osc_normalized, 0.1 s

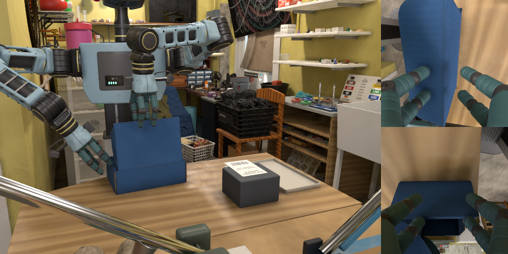R 420 -95 954, -11 58 -81, -98 -18 0, 56, tips 19 -36 131, 19 36 131, -19 36 131, -19 -36 131. L 461 32 1088, -10 -1 -99, 98 18 -10, 39, tips 19 28 131, 19 -27 130, -19 -27 130, -19 27 130. Base. Camera 1383 -44 1290, -95 22 -24, 23 97 -1

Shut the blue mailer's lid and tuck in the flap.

[0.000, 0.000, 0.000, 0.000, 0.000, 0.000, -0.01, 0.000, 0.000, 0.000, 0.000, 0.000, 0.000, 0.000, 0.000, 0.000, 0.000, 0.000, 0.000, -0.076, -0.013, -0.057, 0.024, -0.118, 0.000, 0.64, 0.000, -0.033, -0.005, 0.000, 0.048, -0.017, 0.000, 0.047, -0.017, 0.000, -0.043, -0.017, 0.000, 0.000, 0.000]
